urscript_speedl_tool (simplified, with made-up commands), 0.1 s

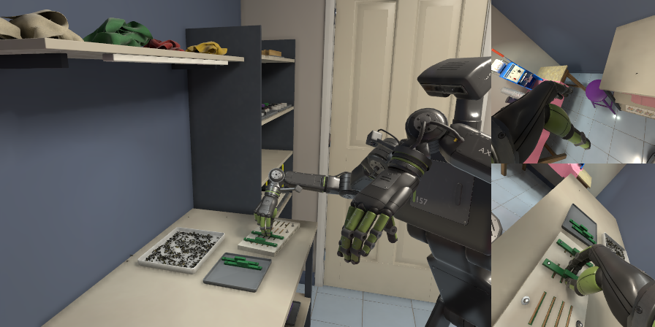R 82 619 1377, -4 100 0, -44 -2 -90, 10, tips 15 34 125, 25 60 125, 7 60 126, -10 43 57, -22 41 51. L 217 300 611, 0 100 0, 88 0 48, 96, tips 15 12 123, 21 -106 124, 4 -106 125, -13 -107 122, -28 -104 102. Base. Camera 662, 0 24 97, 100 1 0

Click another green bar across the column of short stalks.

right: speedl(in_tool([0.000, 0.000, 0.000, 0.00, 0.00, 0.00]), a=5)
right: rq_move(203)
right: set_thumb([0.001, -0.031, 0.001])
right: set_index([0.000, 0.031, 0.001])
right: set_middle([-0.007, 0.021, 0.001])
right: set_ring([0.001, -0.022, 0.015])
right: set_little([0.000, 0.000, 0.000])
left: speedl(in_tool([0.000, 0.000, 0.000, 0.00, 0.00, 0.00]), a=5)
left: rq_move(0)
left: set_thumb([0.000, 0.000, 0.000])
left: set_index([0.000, 0.000, 0.000])
left: set_middle([0.000, 0.000, 0.000])
left: set_ring([0.000, 0.000, 0.000])
left: set_little([0.000, 0.000, 0.000])
set_base([0.000, 0.000, 0.00])
